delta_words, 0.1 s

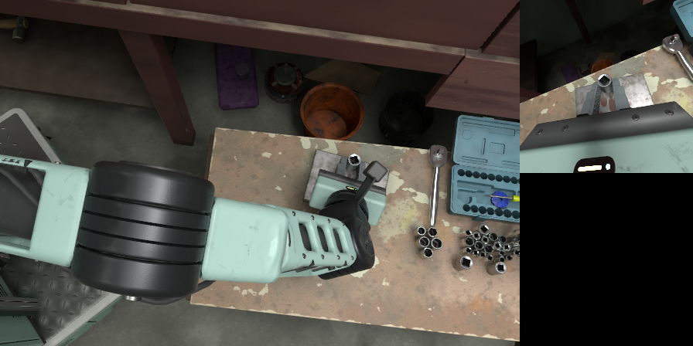R 167 801 247, 23 64 73, 95 0 -30, 22. Camera 845, 1 96 28, 100 -1 0

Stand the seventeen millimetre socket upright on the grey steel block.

R right 0 tipaway 0 open 25
